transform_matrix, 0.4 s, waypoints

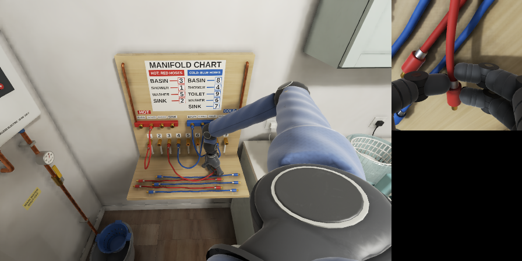R 553 -748 28, -3 -20 -98, 98 -18 1, 6, tips 0 -18 159, 15 5 160, -15 14 160. Base. Head -48 37. Camera 114 -77 967, 53 -59 -60, -74 -67 0
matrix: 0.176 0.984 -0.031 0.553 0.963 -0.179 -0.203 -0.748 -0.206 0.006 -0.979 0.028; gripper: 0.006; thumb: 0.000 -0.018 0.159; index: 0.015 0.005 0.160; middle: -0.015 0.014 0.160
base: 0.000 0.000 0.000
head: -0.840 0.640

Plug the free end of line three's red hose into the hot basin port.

matrix: 0.190 0.981 -0.035 0.492 0.961 -0.193 -0.198 -0.684 -0.201 0.004 -0.980 0.029; gripper: 0.000; thumb: 0.000 -0.002 0.150; index: 0.015 -0.006 0.153; middle: -0.015 0.000 0.153
head: -0.833 0.641
